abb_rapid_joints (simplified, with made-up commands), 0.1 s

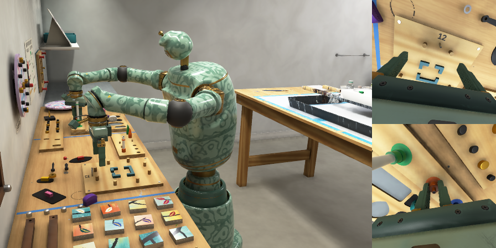R joints 109 60 -97 84 -121 106 -64, 561 -409 47, 0 0 -100, 81 -58 0, 18. L joints 109 48 -90 91 132 -115 81, 567 281 89, 0 0 -100, 0 -100 0, 110. Torso joints 216. Base. Camera 753 1453 557, -39 -88 -28, -92 40 3
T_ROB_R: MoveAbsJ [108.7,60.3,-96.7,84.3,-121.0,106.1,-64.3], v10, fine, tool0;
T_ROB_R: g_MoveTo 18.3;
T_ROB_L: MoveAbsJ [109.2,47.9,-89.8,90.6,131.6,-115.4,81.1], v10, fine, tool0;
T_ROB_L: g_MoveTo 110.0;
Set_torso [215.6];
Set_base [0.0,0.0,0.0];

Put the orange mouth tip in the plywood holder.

T_ROB_R: MoveAbsJ [108.7,60.3,-96.6,84.3,-121.1,106.1,-64.3], v10, fine, tool0;
T_ROB_R: g_MoveTo 31.3;
T_ROB_L: MoveAbsJ [109.2,48.0,-89.7,90.6,131.7,-115.5,81.1], v10, fine, tool0;
Set_base [0.2,-0.1,0.0];
